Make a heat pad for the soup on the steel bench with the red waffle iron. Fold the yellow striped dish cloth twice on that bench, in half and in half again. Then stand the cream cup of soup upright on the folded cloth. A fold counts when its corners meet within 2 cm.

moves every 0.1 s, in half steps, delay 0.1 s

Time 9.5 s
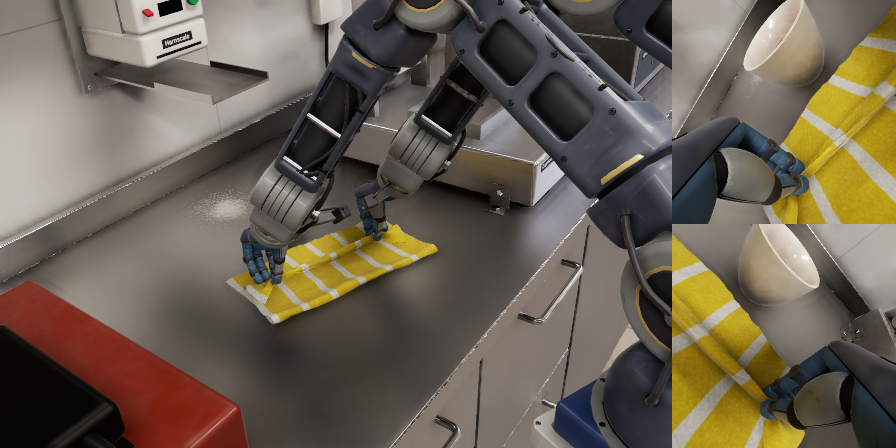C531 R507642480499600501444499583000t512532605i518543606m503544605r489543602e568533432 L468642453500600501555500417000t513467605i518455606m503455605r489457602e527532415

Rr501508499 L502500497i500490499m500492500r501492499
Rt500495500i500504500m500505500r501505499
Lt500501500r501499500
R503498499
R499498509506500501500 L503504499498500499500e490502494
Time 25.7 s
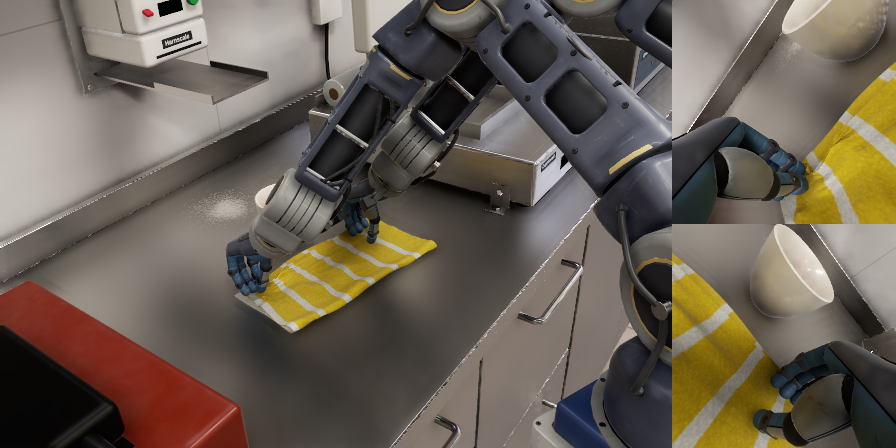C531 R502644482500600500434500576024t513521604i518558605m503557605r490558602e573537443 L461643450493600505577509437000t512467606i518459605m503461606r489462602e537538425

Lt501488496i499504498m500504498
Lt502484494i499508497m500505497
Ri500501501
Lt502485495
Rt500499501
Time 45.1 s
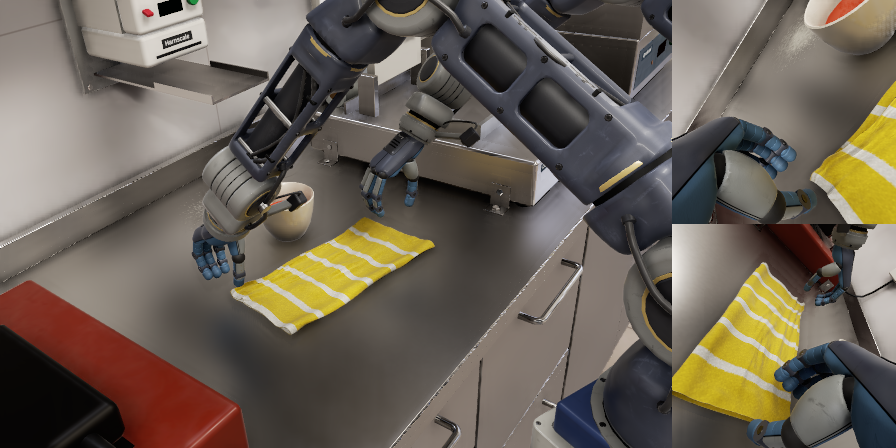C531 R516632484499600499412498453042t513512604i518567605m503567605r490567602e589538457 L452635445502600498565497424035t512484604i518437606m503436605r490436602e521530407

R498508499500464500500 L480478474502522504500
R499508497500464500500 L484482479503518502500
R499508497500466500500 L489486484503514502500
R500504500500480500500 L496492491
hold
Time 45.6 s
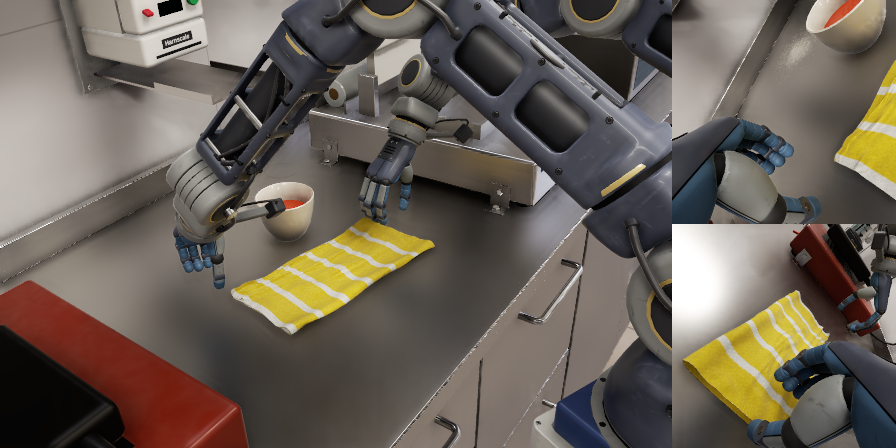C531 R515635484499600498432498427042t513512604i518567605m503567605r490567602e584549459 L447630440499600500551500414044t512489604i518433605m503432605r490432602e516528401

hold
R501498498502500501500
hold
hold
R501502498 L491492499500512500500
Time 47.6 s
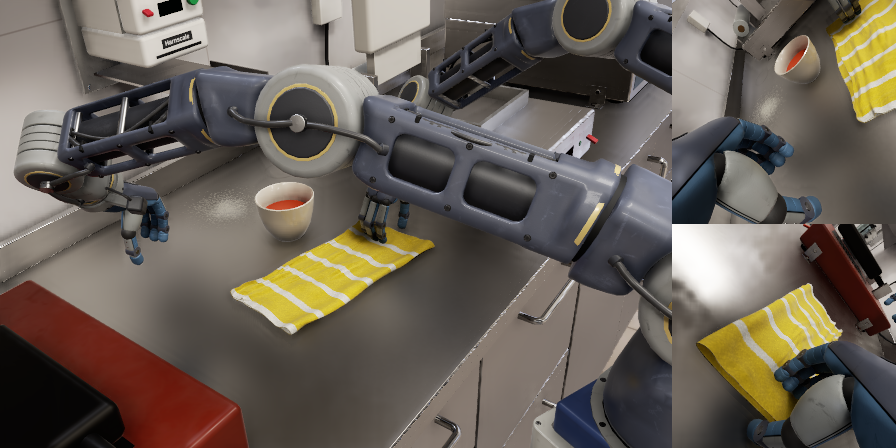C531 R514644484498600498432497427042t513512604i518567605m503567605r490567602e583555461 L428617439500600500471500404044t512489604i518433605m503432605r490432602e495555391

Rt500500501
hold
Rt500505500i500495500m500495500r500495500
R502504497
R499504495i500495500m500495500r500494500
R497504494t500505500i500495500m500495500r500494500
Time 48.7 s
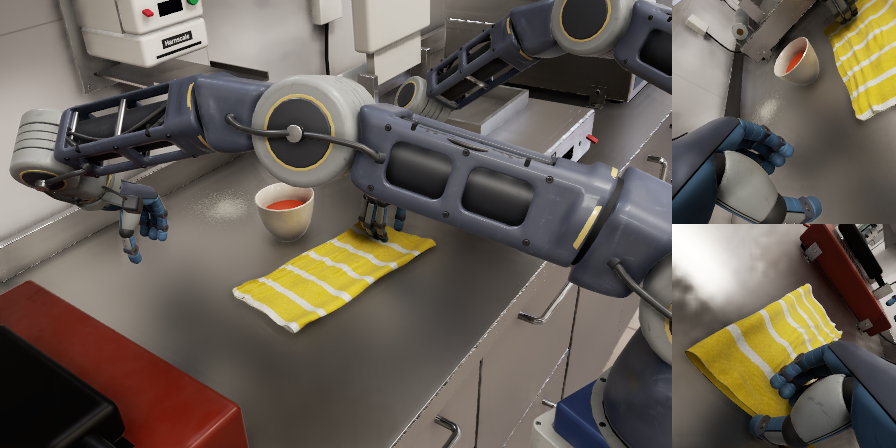C531 R513644483498600498432498427027t513516605i518556605m503556605r490555603e582555460 L428616439500600500470500405044t512489604i518433605m503432605r490432602e494558391

R496504491t500507500i500495500m500495500r500494500
R498504492t500507500i500495500m500495500r500494499
R498504492t500508499i500495500m500495500r500494499
R496504491t500508499i500495500m500495500r500494500
R496504491t500508499i500495500m500495500
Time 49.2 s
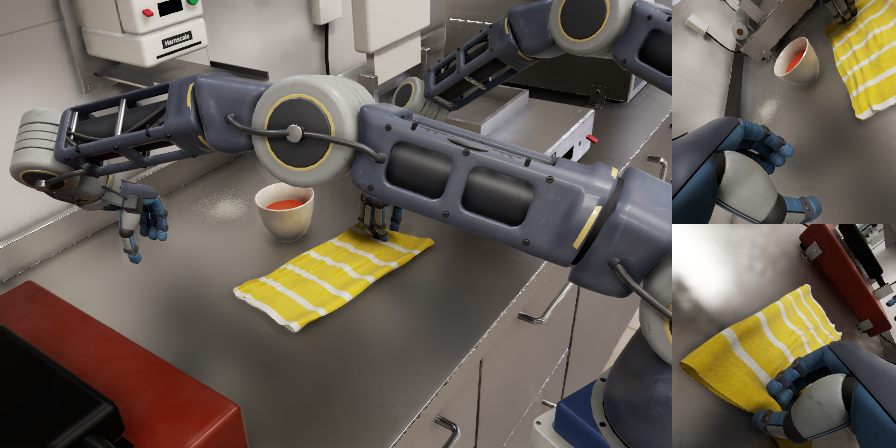C531 R512644482498600499432498427014t513522605i518548605m503548605r490545602e582555460 L428616439500600500470500405044t512489604i518433605m503432605r490432602e494558391

R498502492i500495500m500495500r500495500
Rt500505500i500496499m500496500
R500502496t500506500i500495499m500495500
R500502496t500503499i500499499m500499500
Rt501510497i499495498m500498499r500499500
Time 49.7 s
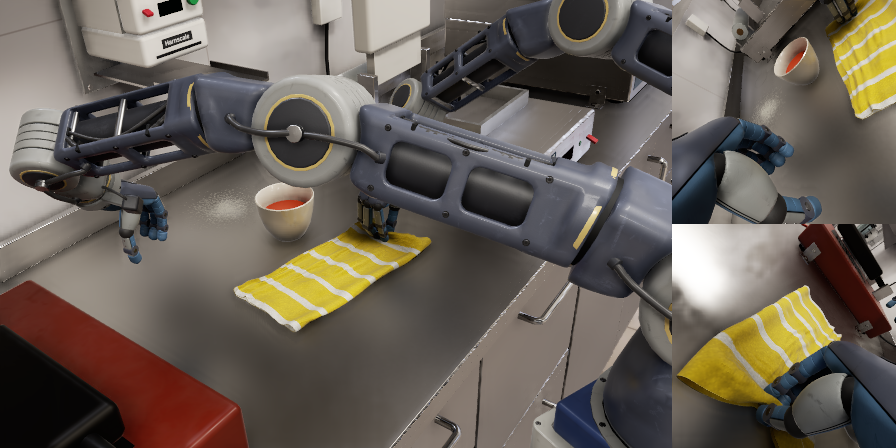C531 R511643480498600498432498427003t512526605i518542605m503541605r489539602e581555459 L428616439500600500470500405044t512489604i518433605m503432605r490432602e494558391

Rt501516495i499492497m500497498
Rt502519494i499490496m501496498
hold
hold
hold
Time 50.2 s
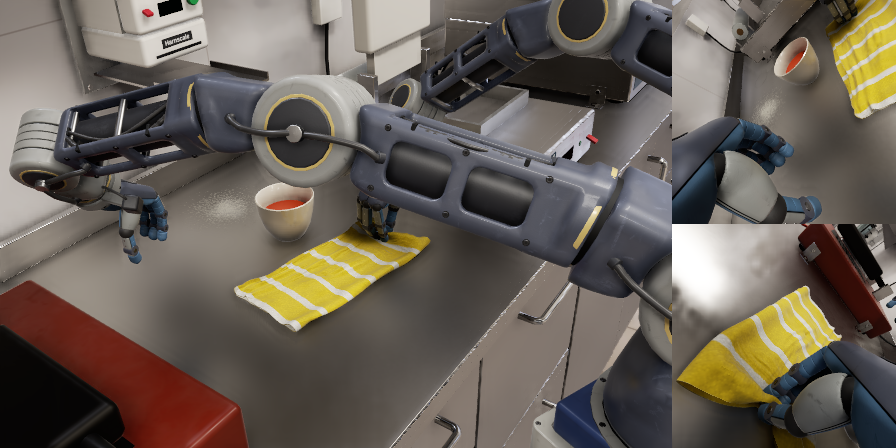C531 R511644480498600498432497427000t512528605i518541605m504541605r489538602e581555459 L428616439500600500470500405044t512489604i518433605m503432605r490432602e494558391

R499494495
R494482490
R487464483500502500500
R480450479
R471440471500502500500
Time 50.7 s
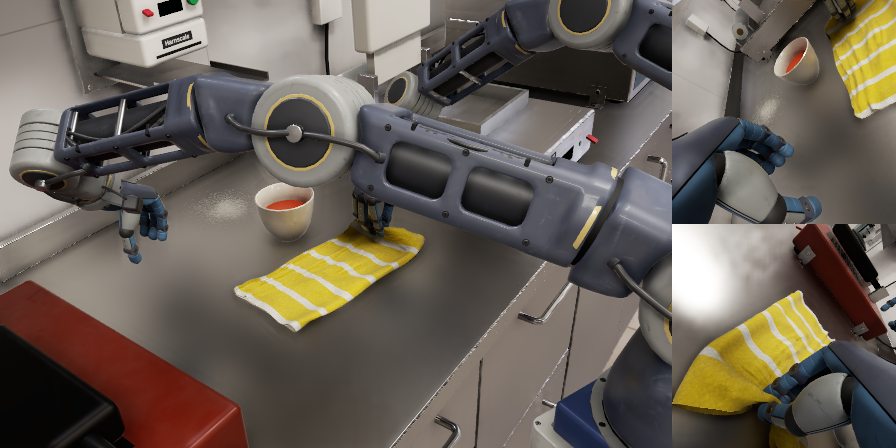C531 R508638478498600498431498428000t512529605i518541605m504541605r489538602e581552458 L428616439500600500470500405044t512489604i518433605m503432605r490432602e494558391

R465438465500504500500
R461438460
R455442457500502500500
R450452454500504500500
R446466450
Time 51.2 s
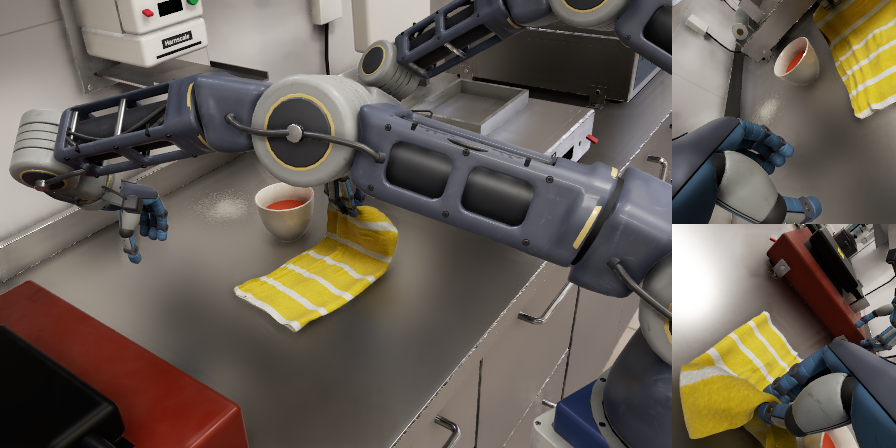C531 R497623468499600498429498429000t512529605i518541605m504541605r489538602e577543451 L428616439500600500470500405044t512489604i518433605m503432605r490432602e494557391

R444486446500504500500
R444510446
R448532451499502502500
R454546456499504502500
R465548465
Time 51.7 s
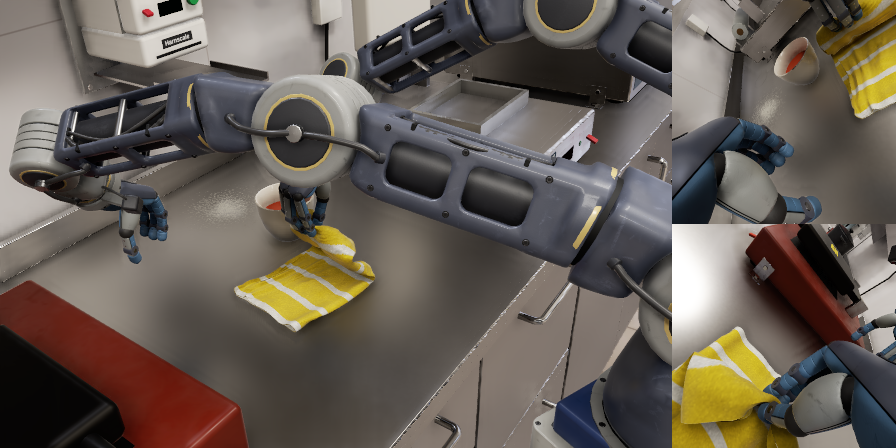C531 R482625454498600498427497432000t512529605i518541605m504541605r489538602e568546443 L428616439500600500470500405044t512489604i518433605m503432605r490432602e494558391

R474544473502502501500
R484536484
R490524489500502500500
R497512494
hold
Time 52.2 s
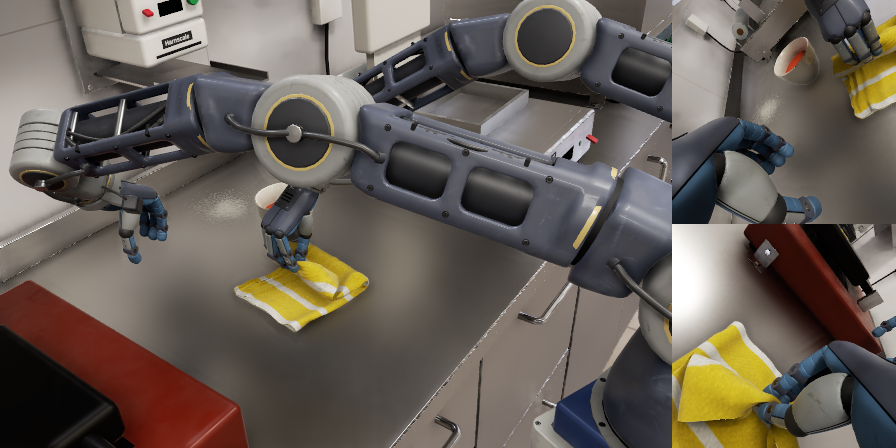C531 R476635449499600498426498433000t512529605i518541605m504542605r489538602e562555441 L428616439500600500470500405044t512489604i518433605m503432605r490432602e494557391

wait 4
R503496499
hold
hold
hold
R498504496
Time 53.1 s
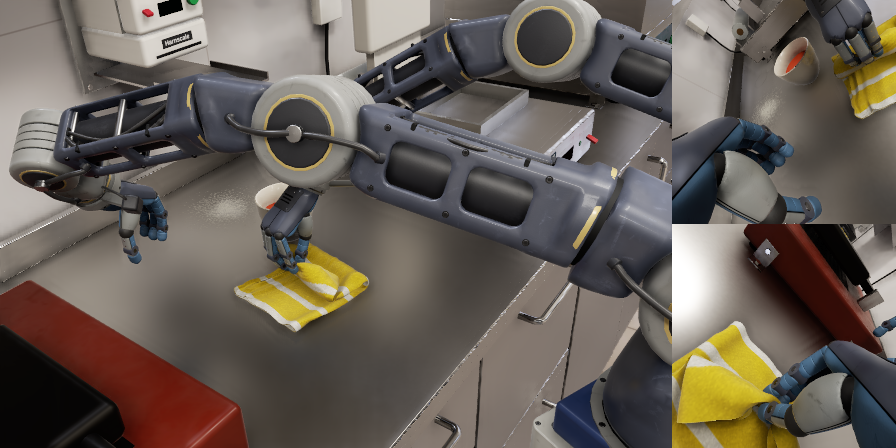C531 R476635449498600498426498433000t512529605i518541605m504542605r489538602e562555441 L428616439500600500470500405044t512489604i518433605m503432605r490432602e494558391

R492512490
R486518485
R485520482
R487518483
R491512488
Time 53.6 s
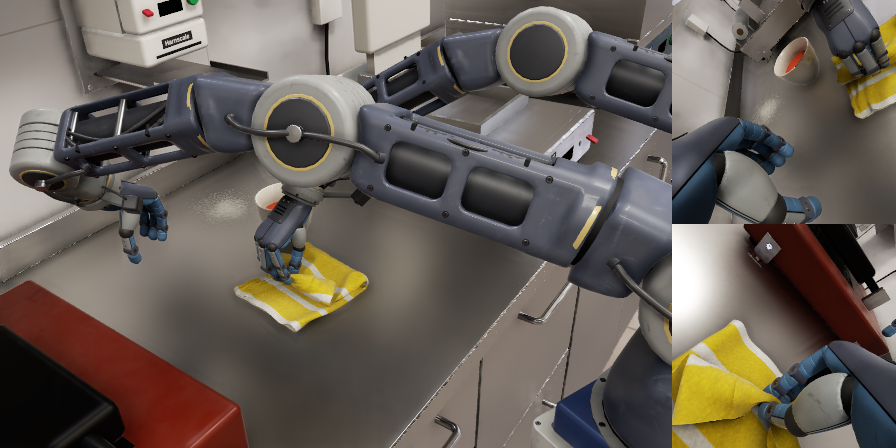C531 R473639446499600498426498433000t512529605i518541605m504542605r489538602e559559439 L428616439500600500470500405044t512489604i518433605m503432605r490432602e494558391

R495506492t502511496i499497499m499500499r499505501
Rt501500499i500509501m499510500r499511501
Rt501492500i500515501m499516500r499516500
Rt501489500i500517500m500516500r500515499
R503498499i500511499m500509500r501510499
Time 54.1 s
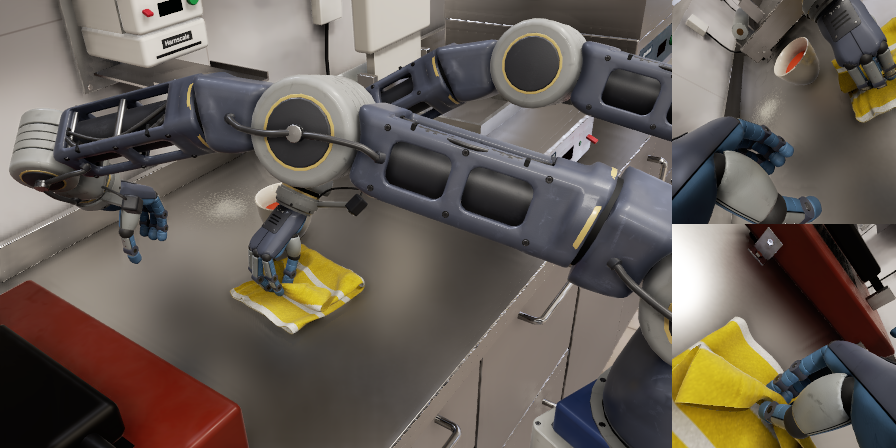C531 R471641445499600498426498433009t513528604i518549606m503550605r488548603e558561438 L428616439500600500470500405044t512489604i518433605m503432605r490432602e494557391

Rt500496500i500504499r501506500
hold
R502498497
R493498491497500505500
R484498484492500509500e496516500
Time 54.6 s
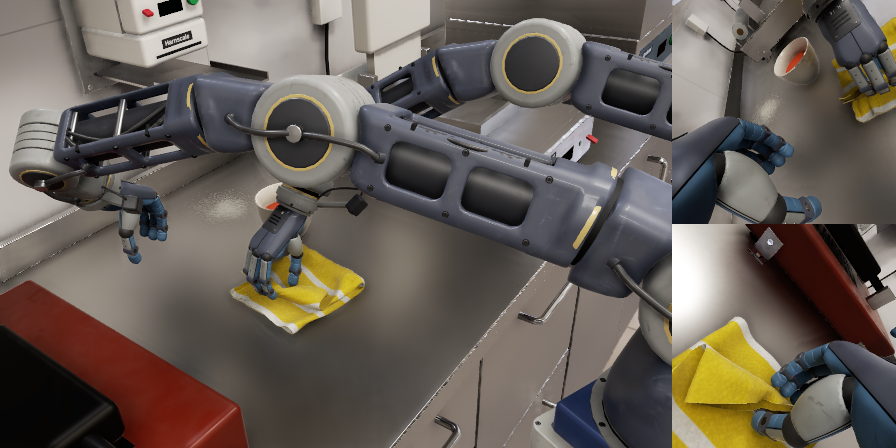C531 R471641445498600498426498433027t513519604i518559605m503559605r489559602e558561438 L428616439500600500470500405044t512489604i518433605m503432605r490432602e494558391

R476498479492500509500e491522492
R471498474495500509500
R469496470
R470498473
R473498475
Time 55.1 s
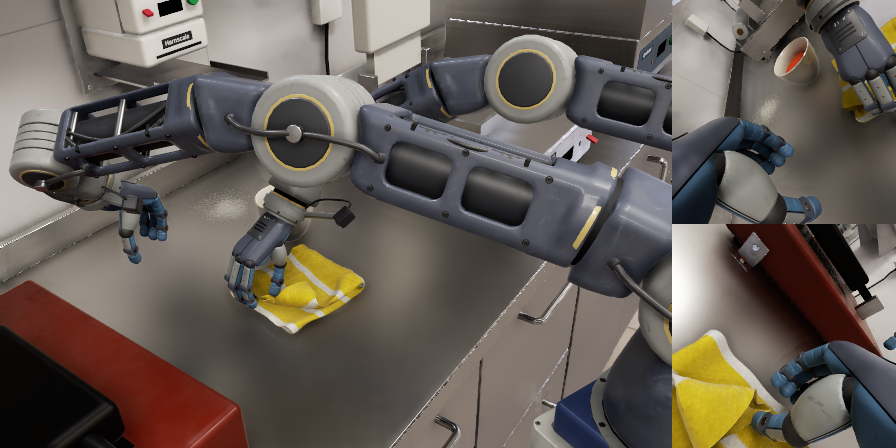C531 R464641439491599493426489434027t513519604i518559605m503559605r489559602e555566436 L428616439500600500470500405044t512489604i518433605m503432605r490432602e494558391

R481498482500500500500
R491498488
hold
hold
hold
hold
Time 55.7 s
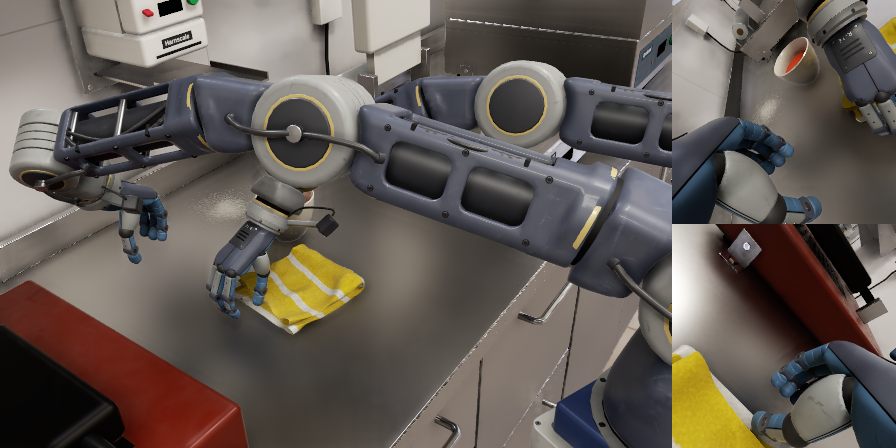C531 R459641435492599493426489433027t513519604i518559605m503559605r489559602e552571432 L428616439500600500470500405044t512489604i518433605m503432605r490432602e494558391

R499482497500502500500
R499462497500506500500
R510440503501510498500
R528428516501514498500
R552434533501518498500
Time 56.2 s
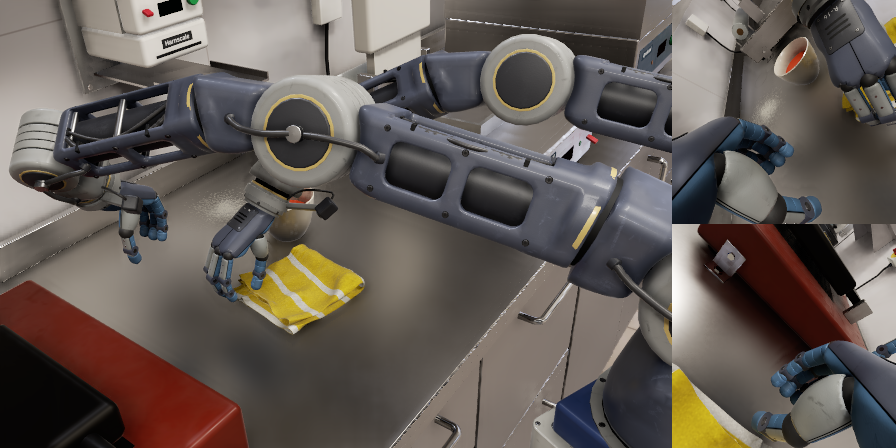C531 R460632435492599494422490438027t513519604i518559605m503559605r489559602e553563432 L428616439500600500470500405044t512489604i518433605m503432605r490432602e494558391

R575450546501518498500
R583458552500518496500 L507500500500504500500
R585460553500518496500 L512502500500508500500
R585460553501516498500e561430515 L517506499500510500500
R586460551501516498500e559436510 L522508499500514500500
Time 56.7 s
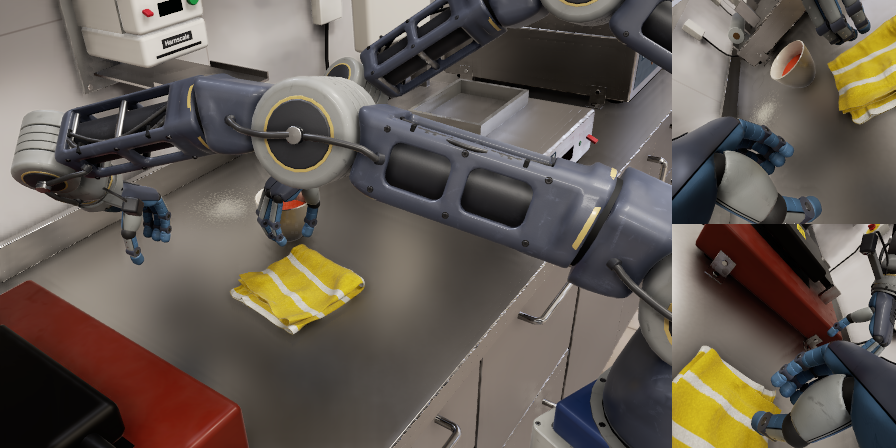C531 R480619449493600496413492452027t513519604i518559605m503559605r489559602e569538439 L429617439500600500466500406044t512489604i518433605m503432605r490432602e494558391

R587464549500518496500e562442509 L523508500500518500500
R588468547500518496500 L523508500500518500500
R590472544502518497500 L523510500500518500500
R593476543502518497500 L525510501502518501500
R597480541501516498500 L525510501502518501500
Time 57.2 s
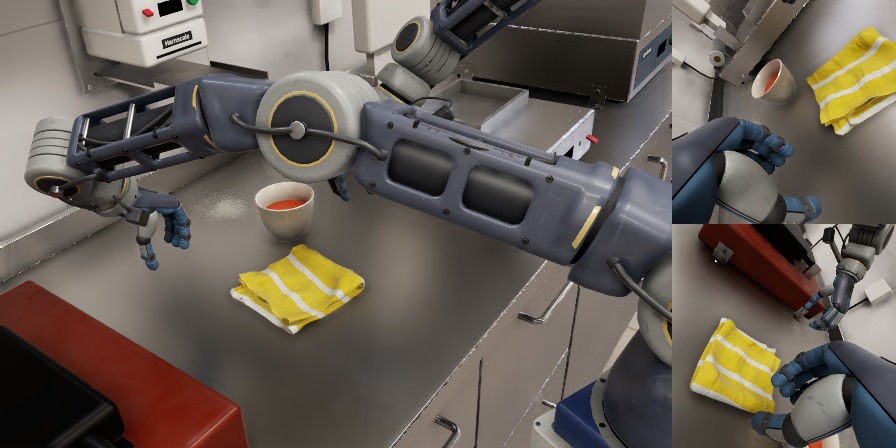C531 R504611462495600498406495467027t513519604i518559605m503559605r489559602e587522441 L435620439500600500452500413044t512489604i518433605m503432605r490432602e495557393

R598482539499518497500 L523508500500516500500
R597484536500518496500 L524508498500516500500
R597484536502518497500 L524508498500518500500e507502516
R599484537502518497500 L523508500500518500500
R597486536499516497500 L523510500500518500500
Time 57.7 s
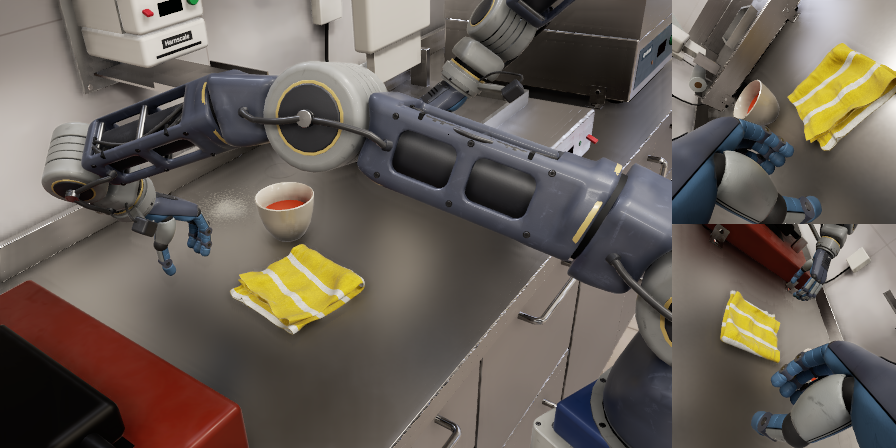C531 R530607473498600500401498484027t513519604i518559605m503559605r489559602e605511440 L441623439500600500438500422044t512489604i518433605m503432605r490432602e496556395

R592486533499516497500e541478485 L522510499500516500500
R586488532502516497500e533480483 L521508501500516500500
R567490524501512498500 L519506500500514500500
R545492515501508498500 L514504499500508500500
R521496508 L507500500500504500500
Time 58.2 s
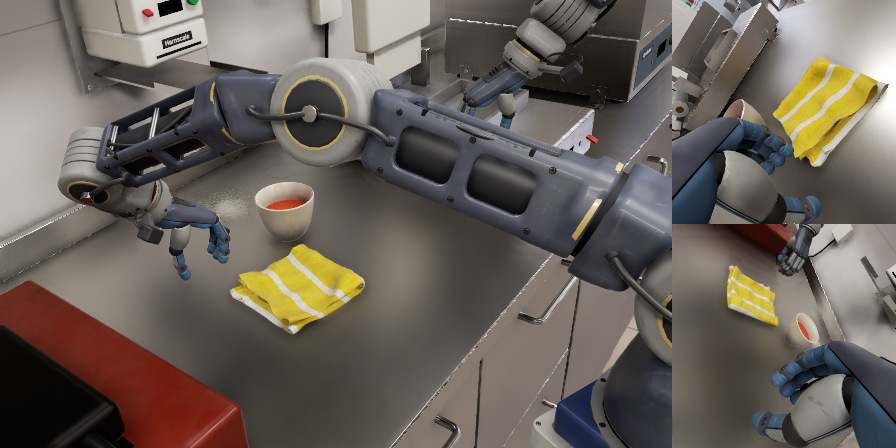C531 R552604481500600500400500497027t513519604i518559605m503559605r489559602e616505437 L446626440500600500427500431044t512489604i518433605m503432605r490432602e498556398

R506498501
hold
hold
R501498498
hold
L500498496
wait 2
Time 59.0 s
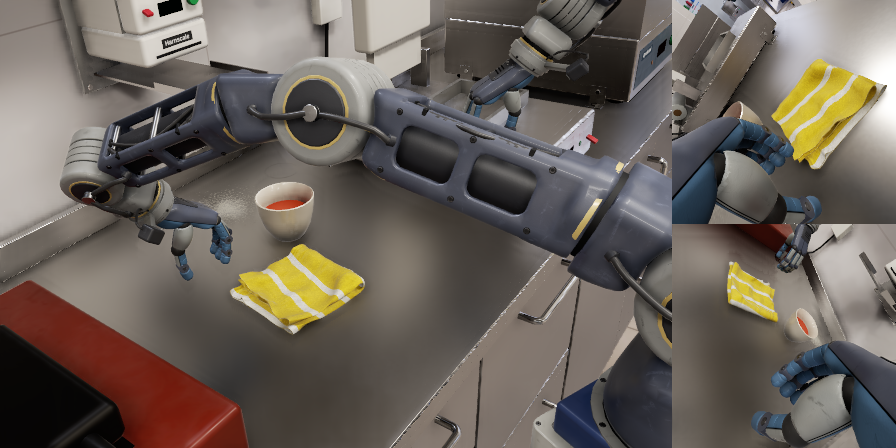C531 R554604482500600500400500498027t513519604i518559605m503559605r489559602e617505436 L446626439500600500426500432044t512489604i518433605m503432605r490432602e498556398

hold
L517506499500502500500t500494500i500505500m500505500r500505500
L535516500500506500500
R501498498 L556528503500510500500i500505500m500505500r500505500
L572538503500514500500t500497500m500501500
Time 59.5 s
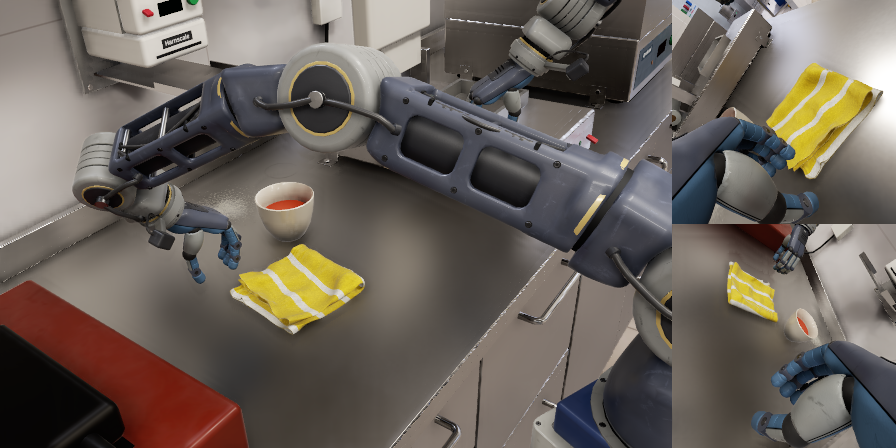C531 R553604482500600500400500498027t513519604i518559605m503559605r489559602e617505436 L451629439500600500424500434035t512484604i518437606m503437605r490436602e500553399

L572536503500514500500t501492499i500505499m500502500
L559532502500510500500t500498500i500502500m500501500
L539528500500506500500t500502500i500499500
L520526498
L509526501
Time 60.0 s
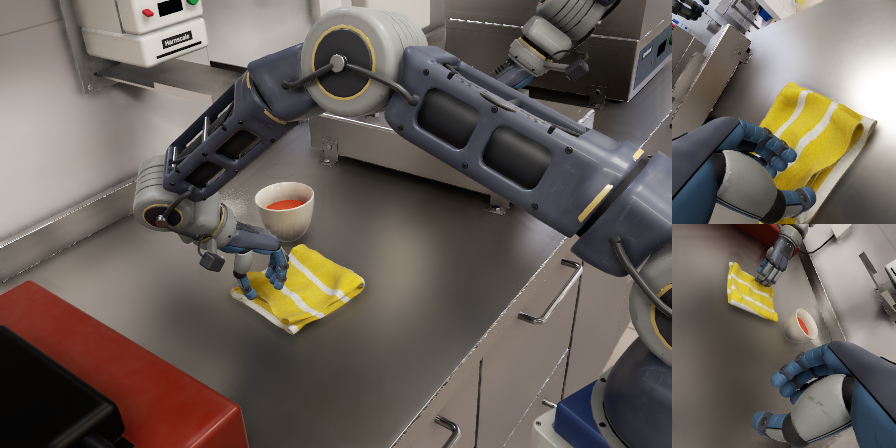C531 R553604482500600500400500498027t513519604i518559605m503559605r489559602e617505436 L466639440500600500419500442030t513481604i518440605m504439605r490438602e506547404

L504524500t500496500i500505500m500505500r500505500
L503512499i500505500
L504502500i500505500m500505500r500505500
L505498503t500497500i500505500m500505500r500506500
L507498504t500497500i500505500m500505500r500506500e507502511
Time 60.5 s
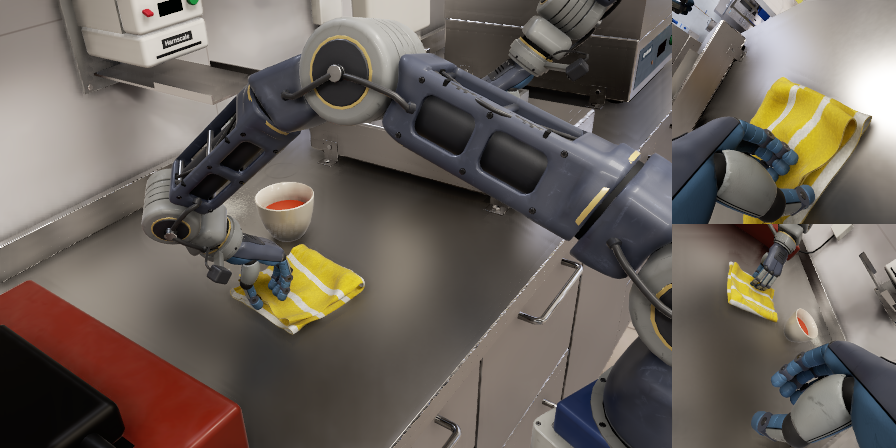C531 R553604482500600500400500498027t513519604i518559605m503559605r489559602e617505436 L467643441500600500419500442022t513478604i518444605m504444605r490443602e505549405

L508498502t500497500i500505500m500505500r500506500
L506498501t500497500i500505500m500505500r500506500
L504498500t500496500i500505500m500505500r500506500
L505498503t500496500i500506500m500505500r500506500
L507498504t500496500i500506500m500505500r500506500
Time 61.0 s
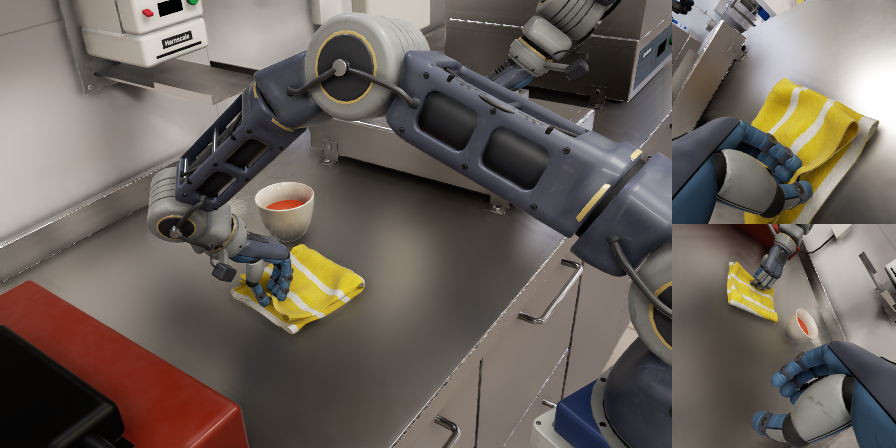C531 R553604482500600500400500498027t513519604i518559605m503559605r489559602e617504436 L468643442500600500419500442009t513474604i518452606m504452605r490453603e507549406

L508496502t499496500i500506499m500505500r500506500
L506496501t499496500i500507499m500505500r500506499
L504498500t500495500m500505500
Lt500495500m500505500
L503498499t500493500i499503499r500501500
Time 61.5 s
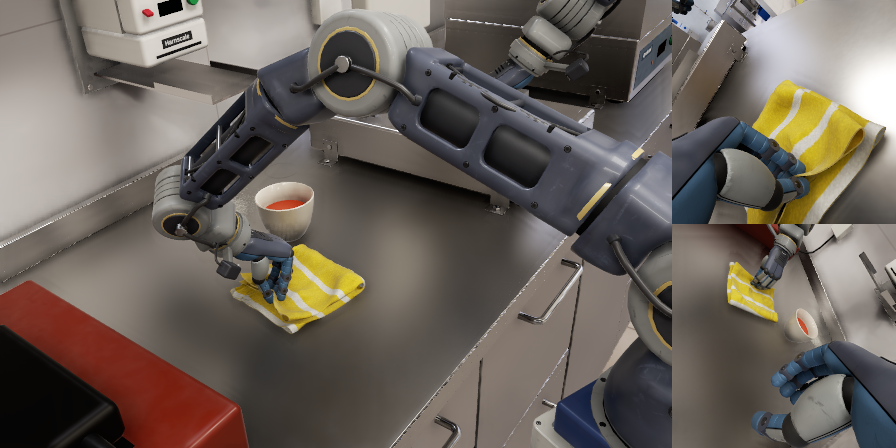C531 R553604482500600500400500498027t513519604i518559605m503559605r489559602e617504436 L470643443500600500419500442000t512470605i518459605m503459606r489461602e507548407

Lt500492499
Lt501492497m500504498
Lt502486495i499507497m500506497
Lt502481493i499510496m501507496
hold
Lt502481493
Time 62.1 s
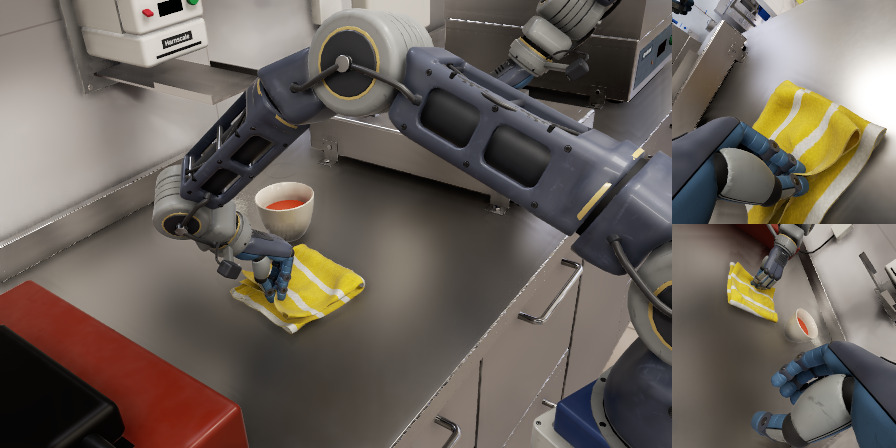C531 R553604482500600500400500498027t513519604i518559605m503559605r489559602e617504436 L470643443500600500419500442000t512468605i518459605m503460607r489462602e507548407

hold
L501492498500496500500
L502478497500488500500
L503468490500482500500
L504466481500478500500
L505474480500480500500
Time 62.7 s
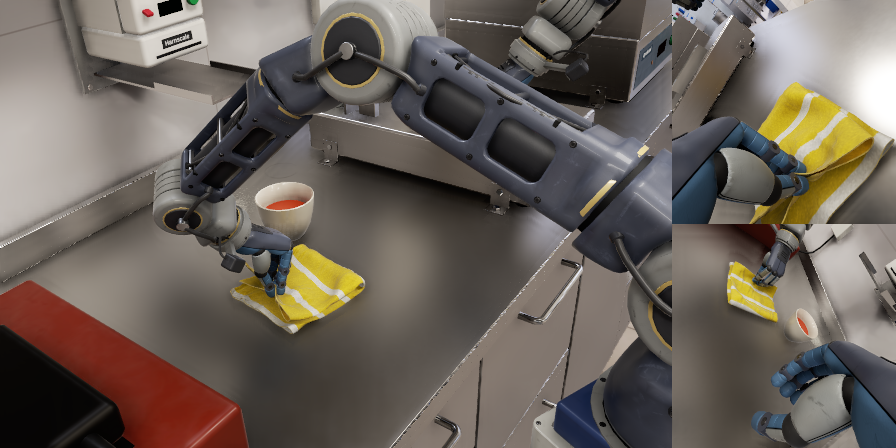C531 R553604482500600500400500498027t513519604i518559605m503559605r489559602e617504436 L470639442500600500424500435000t512468605i519460605m504460607r489462602e509544406

L504486489
hold
L501498498
hold
hold
L500508496
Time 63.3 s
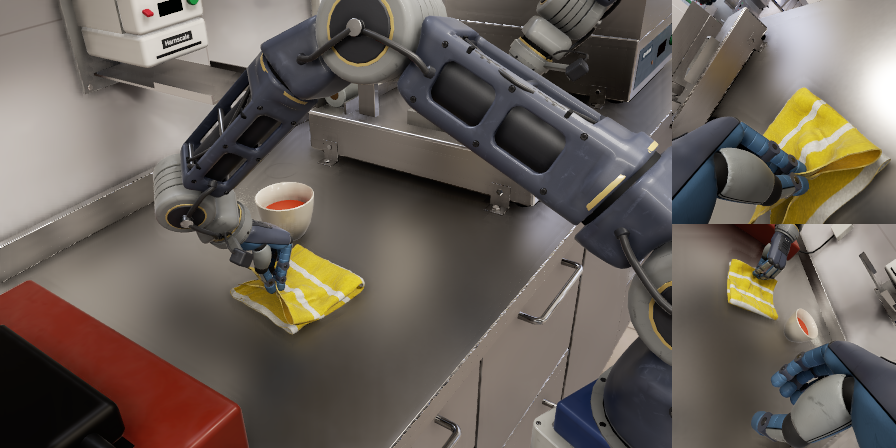C531 R553604482500600500400500498027t513519604i518559605m503559605r489559602e617504436 L470636439500600500430500429000t512468605i519460605m504460607r489462602e510539404

L501518491
L499522490
L499520490
L500512493t501489496i499502499m500501498r499495501
Lt501502499i500488502m499490499r499485502
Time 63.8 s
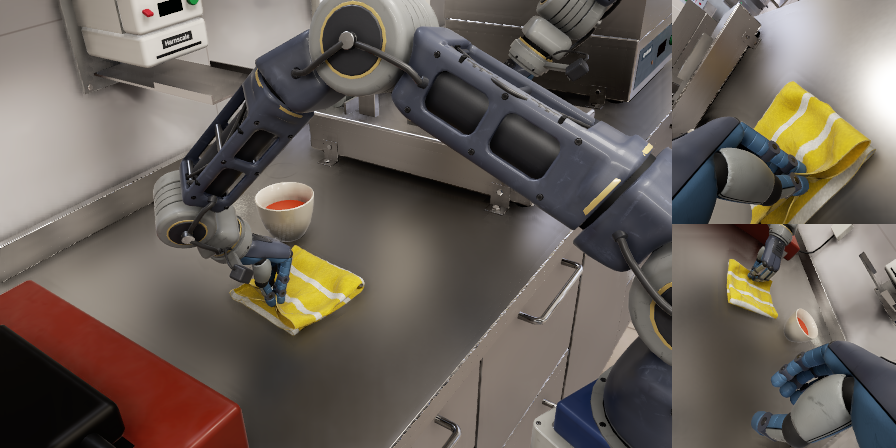C531 R553604482500600500400500498027t513519604i518559605m503559605r489559602e617504436 L470641438500600500430500429000t512468605i519460605m504459607r489462602e508541403

Lt500511499i500483501m500484499r499483501
Lt500514499i499483500m500486499r500486499
Lt500511500i499490499m500490500r501491499
Lt500505500
hold
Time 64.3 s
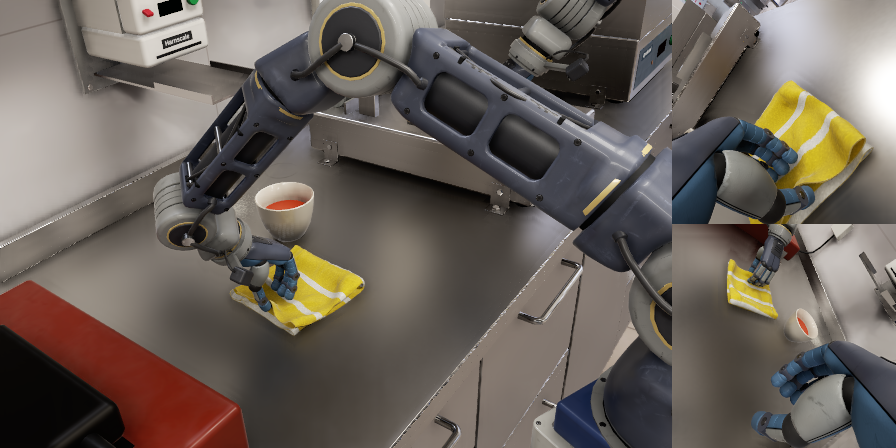C531 R553604482500600500400500498027t513519604i518559605m503559605r489559602e617504436 L470641437500600500430500429026t512480604i518441605m503442605r489442602e508542403

L499498497499500502500
L492498490494500506500
L485496482492500509500
L477496472493500508500
L473498468495500504500
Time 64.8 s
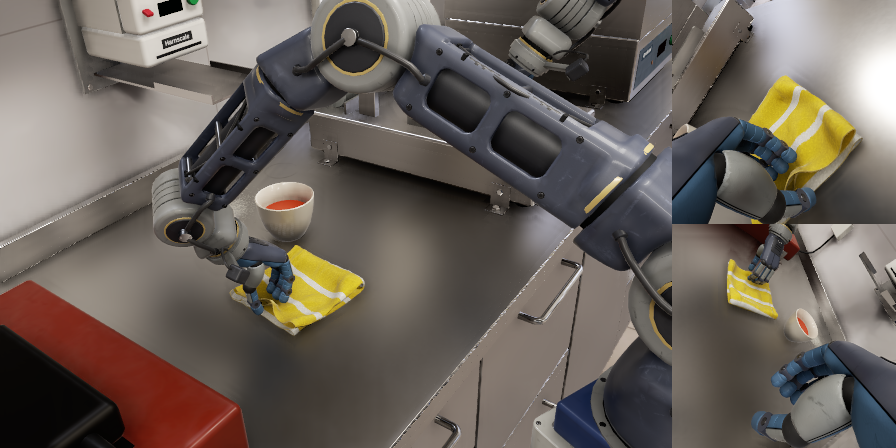C531 R553604482500600500400500498027t513519604i518559605m503559605r489559602e617504436 L467641435496600496430494429027t512481604i518441605m503441605r489441603e509541404

L471494467
L471484471503500499500e485510486
L466464482505498496500
L464448497505498496500
L460446516505500496500
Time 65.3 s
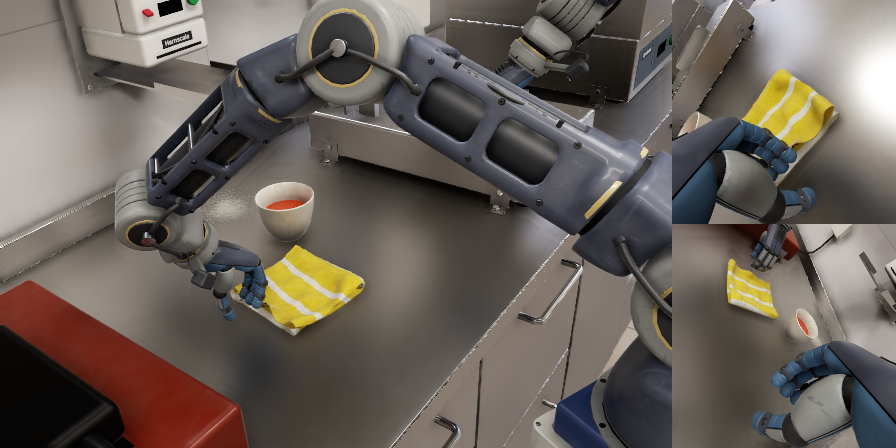C531 R553604482500600500400500498027t513519604i518559605m503559605r489559602e617505436 L458636429497600497430495429027t512481604i518441605m503441605r489441603e505543400

L458454531505500496500
L467466529503500495500
L479478520
L490488508503500499500
L499494502
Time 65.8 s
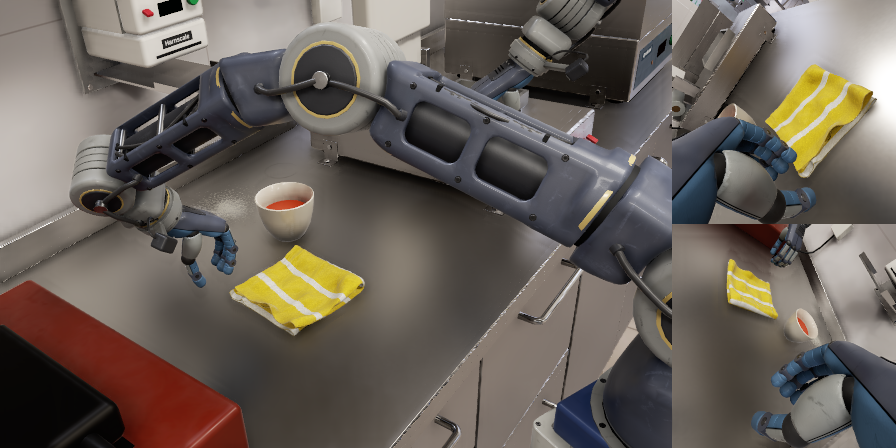C531 R553604482500600500400500498027t513519604i518559605m503559605r489559602e617505436 L450626435500600500430500429027t512481604i518441605m503441605r489441603e501548398

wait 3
L501498498
Lt500501501i500498501
Lt500513502i500484500m500491501r500497500
Lt498530498i500469496m500474498r500487500
Lt500541489i500458486m500460491r500469496
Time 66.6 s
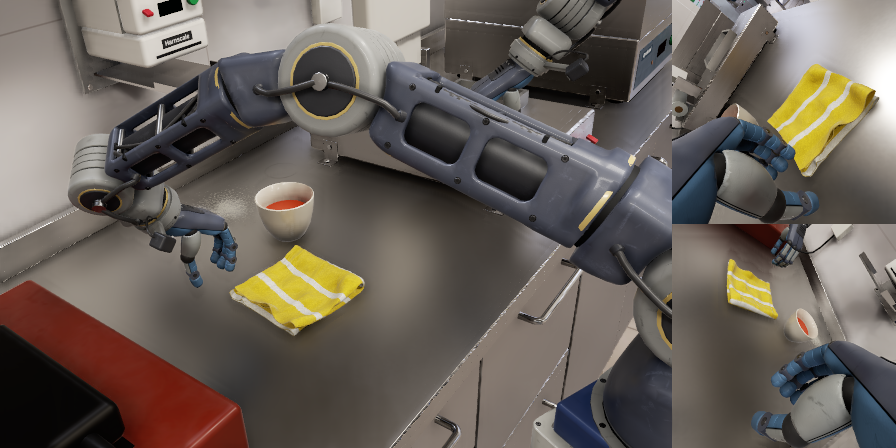C531 R553604482500600500400500498027t513519604i518559605m503559605r489559602e617505436 L449626435500600500430500429043t512488606i518431606m503436606r489439603e500549397

Lt500536484m500463488r500460490
Li500480488m500473487r500465486
Lt501509492
Lt501504496r500490493
hold
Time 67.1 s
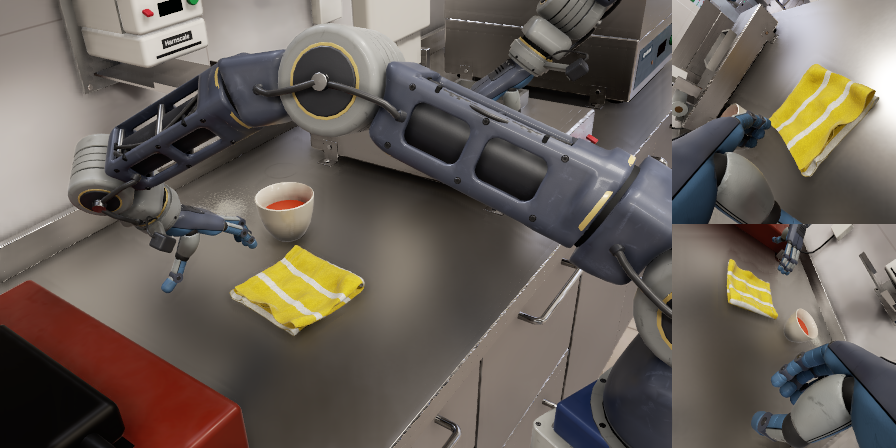C531 R553604482500600500400500498027t513519604i518559605m503559605r489559602e617505436 L449626435500600500430500429081t512530590i518391590m503390592r489392590e500549397

L508496507500494500500
L518494517500484500500
L531490534500474500500
L543488549500464500500
L550486557500456500500e553446532
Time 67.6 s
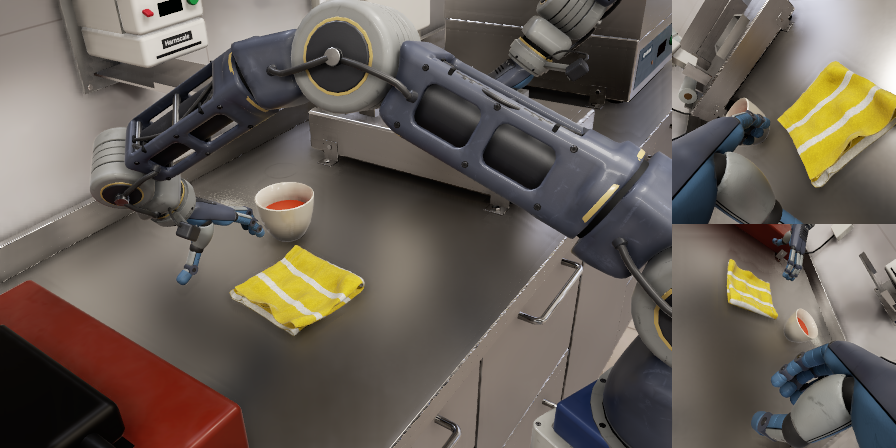C531 R553604482500600500400500498027t513519604i518559605m503559605r489559602e617505436 L454625441500600500441500419081t513531589i518390590m503389591r489389588e504544399

L549486559500454500500
L545488561500454500500t500498501m500501500r500503503
L541490564500456500500t500496503i500502502m500502501
L535492570500456500500t500498502i500500501m501500500
L529494573502454501500t500497503i500502502m500501501
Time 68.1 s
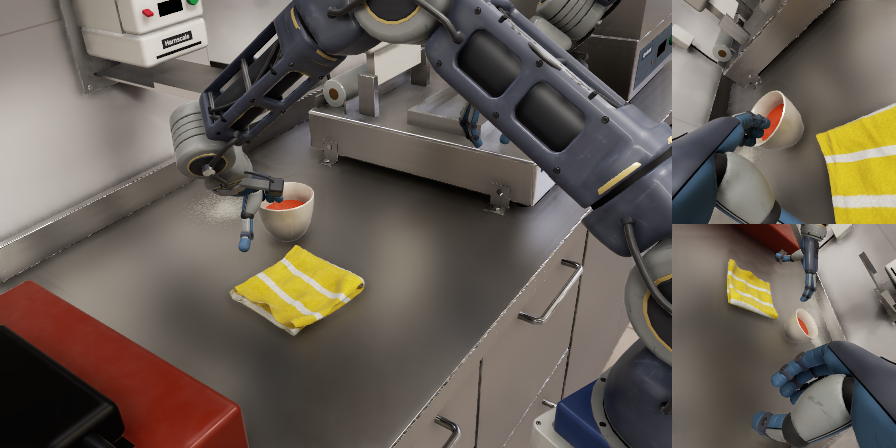C531 R553604482500600500400500498027t513519604i518559605m503559605r489559602e617504436 L466623458500600500481500402081t513529591i518391591m503391591r489392590e518531406

L523496574501454503500t500500501m500502502
L518496576500456500500t500499501i500503502m500501501
L514500575500456500500t500501500i500501501m500501502e547516546
L509500575500454500500t500498501i500503501m500501500
L509498568502460501500t500501500i500500499m500501501
